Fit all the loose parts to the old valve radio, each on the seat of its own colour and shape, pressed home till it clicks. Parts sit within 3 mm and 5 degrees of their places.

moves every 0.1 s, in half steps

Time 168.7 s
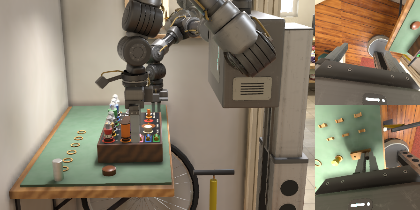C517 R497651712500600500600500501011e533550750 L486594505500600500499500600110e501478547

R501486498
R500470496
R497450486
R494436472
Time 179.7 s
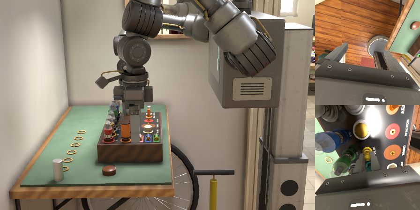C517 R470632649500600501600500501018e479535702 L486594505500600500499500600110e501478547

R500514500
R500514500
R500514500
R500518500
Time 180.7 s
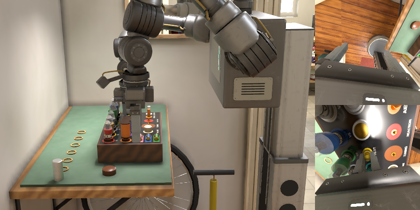C517 R470633649500600501600500501017e479536702 L487594505500600500499500600110e501478547

R500500500501500498514
hold
hold
hold
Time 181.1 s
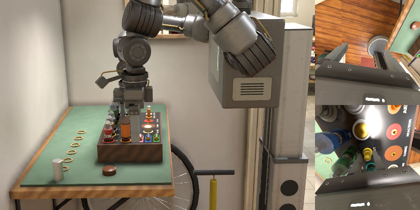C517 R470633649501600501600499501031e479536702 L486594505500600500499500600110e501478547

hold
R500500500
hold
hold
hold
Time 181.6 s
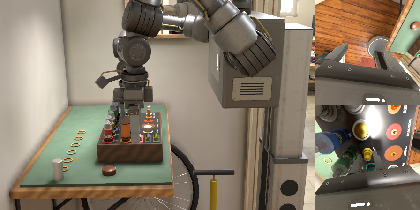C517 R470633649500600501600500501031e479536702 L486594505500600500499500600110e501478547

R503480499
R500456500
R500424500
R501404498e519426507
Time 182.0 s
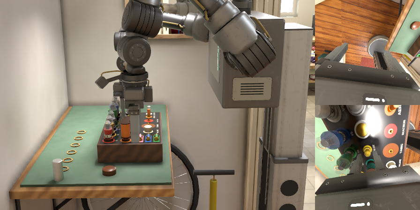C517 R470625649500600501600500501031e480531703 L486594505500600500499500600110e501478547

R499400491e521408495
R499414480500500500537e517416483
R492438452e500440455
R487462422
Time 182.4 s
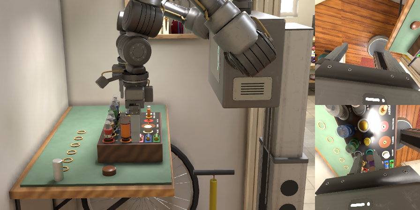C517 R470607645500600501600500501032e483514699 L486594505500600500499500600110e501478547

R481486397
R479504385
R482518384
R483524382497500501500
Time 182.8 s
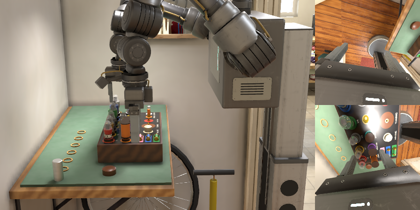C517 R465607623500600501600500501068e476515678 L486594505500600500499500600110e501478547

R484526385e480520390
R480532388
R480540388
R481550392
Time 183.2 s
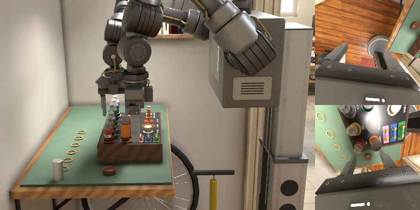C517 R462614600500600500600500501068e473520655 L486594505500600500499500600110e501478547

R484562400
R485574411
R487588427
R489598444
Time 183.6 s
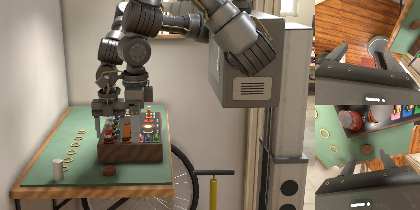C517 R459628581501600500600499501068e474533634 L486594505500600500499500600110e501478547

R492598465
R494588481
R498564495
R499542502
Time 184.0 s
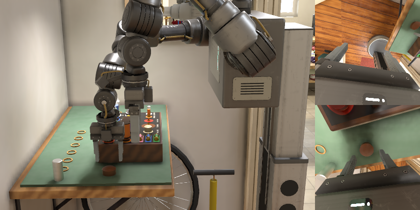C517 R458646575500600500600500501068e475546627 L486594505500600500499500600110e501478547

R499518502
hold
hold
hold
R497520501
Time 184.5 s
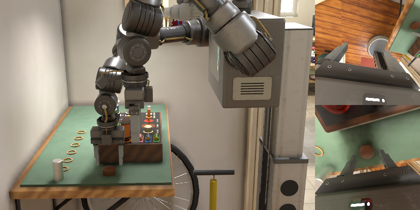C517 R458648576500600500600500501068e475548626 L486594505500600500499500600110e501478547

R496538500
R497540501
R500528500
R500516500
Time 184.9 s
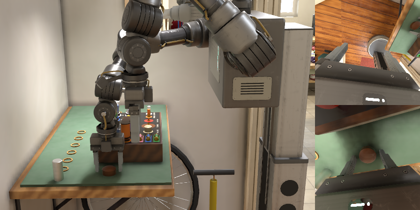C517 R457655576500600500600500501068e476553625 L486594505500600500499500600110e501478547

hold
hold
R502498501499500502469
hold
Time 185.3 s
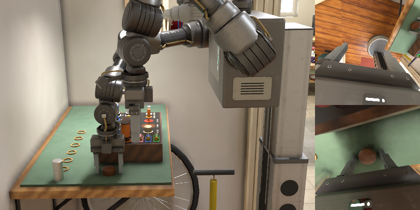C517 R457656576500600500600500501068e476554625 L486594505500600500499500600110e501478547

R500500500500500500500
hold
hold
hold
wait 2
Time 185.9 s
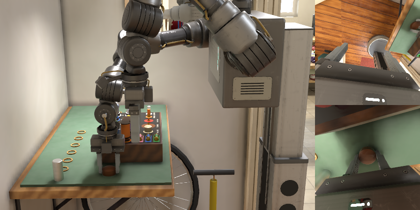C517 R457655576499600500600501501047e476554625 L486594505500600500499500600110e501478547

R500482500
R499458502
R499426502
R501404503
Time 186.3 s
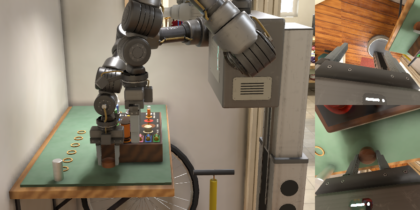C517 R457645576499600500600501501047e475548627 L486594505500600500499500600110e501478547

R507390511
R514390525
R523400547
R530414567
